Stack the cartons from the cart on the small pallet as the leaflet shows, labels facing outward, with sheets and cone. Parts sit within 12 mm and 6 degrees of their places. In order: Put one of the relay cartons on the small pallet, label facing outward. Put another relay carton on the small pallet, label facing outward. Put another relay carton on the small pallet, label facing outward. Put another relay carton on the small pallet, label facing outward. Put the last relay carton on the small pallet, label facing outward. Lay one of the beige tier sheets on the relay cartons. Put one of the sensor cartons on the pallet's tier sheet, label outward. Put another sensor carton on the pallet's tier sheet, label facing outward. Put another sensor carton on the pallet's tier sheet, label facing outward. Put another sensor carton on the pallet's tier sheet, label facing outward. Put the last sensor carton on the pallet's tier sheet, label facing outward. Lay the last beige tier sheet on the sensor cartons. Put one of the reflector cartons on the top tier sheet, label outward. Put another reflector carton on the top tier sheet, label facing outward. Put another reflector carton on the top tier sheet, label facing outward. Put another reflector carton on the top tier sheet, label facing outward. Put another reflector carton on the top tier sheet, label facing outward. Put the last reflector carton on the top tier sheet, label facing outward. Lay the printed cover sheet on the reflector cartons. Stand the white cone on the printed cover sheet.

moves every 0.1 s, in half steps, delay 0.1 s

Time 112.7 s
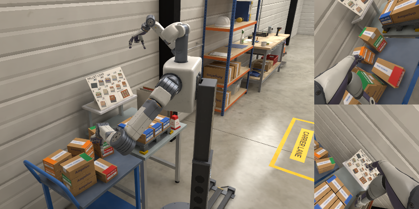C524 R461603741500600500405500531096t515488623i524605624m506606625r490540568l479539562e542613745 L405737598490599493544498410096t515528614i521379614m504378616r488378612l472384594e458668509

R497502498497500501500
R493504493492502502500
R487508490486504503500
R482510487482506506500
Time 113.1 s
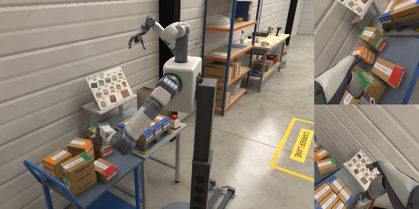C524 R460603740499600497405500532096t515488623i524605624m506606625r490540566l478539560e541613745 L405737598490599493544498410096t515528614i521379614m504378616r488378612l472384594e458668509

R477514484474508508500
R475514480469512509500
R472514476461514509500
R467514473457516509500e507506500
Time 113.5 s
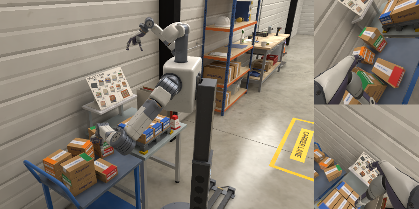C524 R456606736493598479407502538096t515488623i524605624m506606625r490540566l478539560e542614745 L405737598490599493544498410096t515528614i521379614m504378616r488378612l472384594e458668509

R464516471450520509500
R461512469444522508500
R461510471436526505500
R457506474429528505500
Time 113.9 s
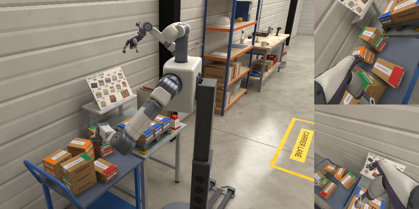C524 R448608728483584448413512547096t515488623i524605624m506606625r490540566l478539560e543616745 L405737598490599493544498410096t515528614i521379614m504378616r488378612l472384594e458668509

R457504478421532503500
R457498483416536500500
R458494493409540496500e516510501
R455492505404542492500
